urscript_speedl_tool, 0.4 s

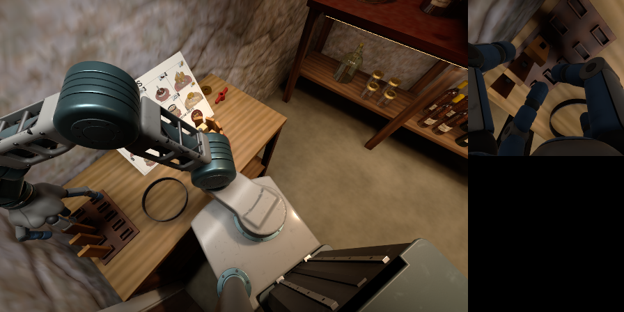R -471 569 105, -7 99 -9, 65 11 76, 127, tips 0 -60 157, 22 0 158, 0 87 157, -9 0 157. Base. Camera 738, 0 88 47, 100 0 0

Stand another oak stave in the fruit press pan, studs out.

speedl(in_tool([0.013, -0.058, 0.028, 0.04, 0.01, 0.00]), a=5)
rq_move(51)
set_thumb([0.000, 0.000, 0.000])
set_index([0.000, 0.000, 0.000])
set_middle([0.000, 0.000, 0.000])
set_ring([0.000, 0.000, 0.000])
set_base([0.000, 0.000, 0.000])
